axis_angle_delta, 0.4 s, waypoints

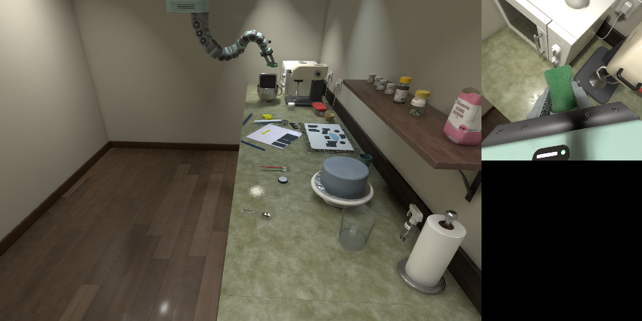R 743 88 1244, 46 25 -85, 76 -61 23, 43. Base. Camera 587 -2578 1727, -4 86 -50, 100 5 0

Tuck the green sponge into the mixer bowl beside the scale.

position: -0.9 -1.1 -0.7; rotation: -0.94 0.00 0.34 17.0; gripper: 4.2
base: 0.0 0.0 0.0
